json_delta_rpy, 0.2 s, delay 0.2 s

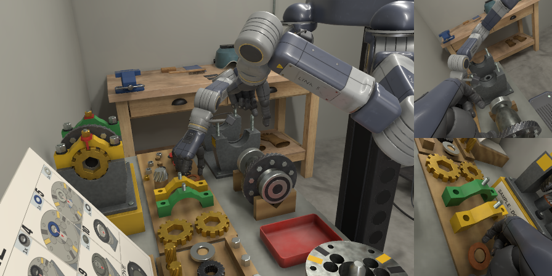R 538 -6 18, 0 0 -100, 79 61 0, 38, tips 15 10 124, 15 83 125, 6 44 74, -10 40 66, -21 39 60. L 410 185 255, -26 -7 -96, -2 100 -7, 25, tips 15 -19 125, 15 -74 125, 7 -43 74, -10 -40 66, -21 -39 59. Base. Camera 720 835 505, -25 -89 -39, -96 29 -5

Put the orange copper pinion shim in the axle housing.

{"right": {"grip": 0.28, "thumb": {"thumb_x": 0.0, "thumb_y": 3.0, "thumb_z": 0.0}, "index": {"index_x": 0.0, "index_y": -4.3, "index_z": 0.0}}}
